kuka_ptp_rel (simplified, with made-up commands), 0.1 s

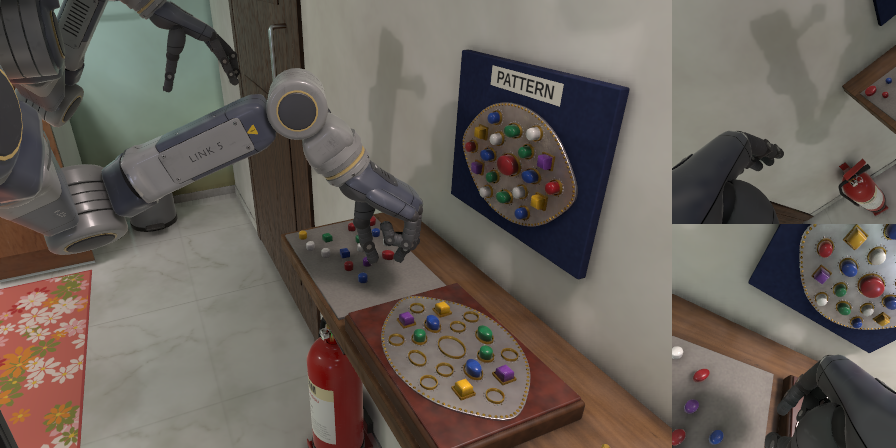R joints -75 53 73 104 -56 -77 -1, 491 -92 70, -4 1 -100, 96 -29 -4, 9, tips 15 30 125, 15 64 126, 7 43 74, -10 40 66, -21 39 59. L joints -89 -66 137 129 80 -107 21, 334 341 232, 0 0 -100, -100 0 0, 96, tips 15 12 123, 21 -106 124, 4 -106 125, -13 -107 122, -28 -104 102. Torso joints 568. Base. Camera 227 -611 424, 31 83 -47, 93 -37 -4

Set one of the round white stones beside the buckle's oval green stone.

R: PTP_REL {A1 -0.89, A2 0.67, A3 -1.45, A4 -3.92, A5 -3.49, A6 0.49, A7 6.57}
R: GRIP(9.1)
